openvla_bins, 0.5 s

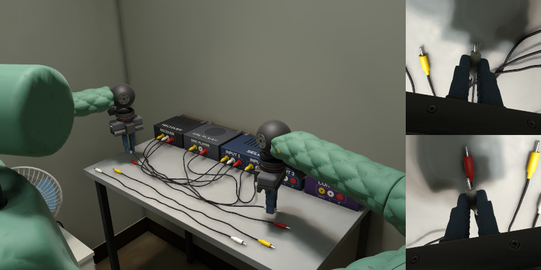R 186 197 1018, 4 92 39, -45 37 -81, 11. L -273 53 1401, 5 92 40, 83 -26 49, 11. Base. Camera 1431, -5 -92 -40

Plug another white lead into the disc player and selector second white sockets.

140 84 170 125 62 99 0 180 97 136 131 195 157 0 128 128 128
